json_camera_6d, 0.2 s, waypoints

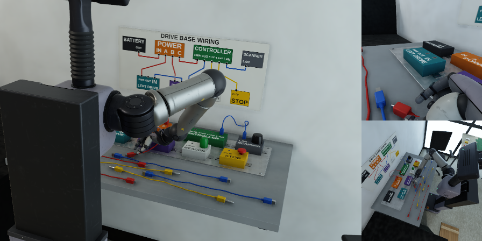R -173 116 1544, -72 69 8, -31 -42 85, 13, tips 12 22 105, 13 57 106, 5 36 62, -8 34 55. Base. Camera 735, 5 -92 -38
{"arm": {"position": [-0.173, 0.116, 1.544], "rotation": [-0.620, -0.587, -0.521, -0.312, -0.424, 0.850], "gripper": 0.013, "thumb": [0.012, 0.022, 0.105], "index": [0.013, 0.057, 0.106], "middle": [0.005, 0.036, 0.062], "ring": [-0.008, 0.034, 0.055]}, "base": [0.000, 0.000, 0.000]}

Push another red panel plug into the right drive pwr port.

{"arm": {"position": [-0.188, 0.128, 1.544], "rotation": [-0.630, -0.578, -0.518, -0.306, -0.428, 0.850], "gripper": 0.012, "thumb": [0.012, 0.022, 0.105], "index": [0.013, 0.057, 0.106], "middle": [0.005, 0.036, 0.062], "ring": [-0.008, 0.034, 0.055]}, "base": [0.000, 0.000, 0.000]}
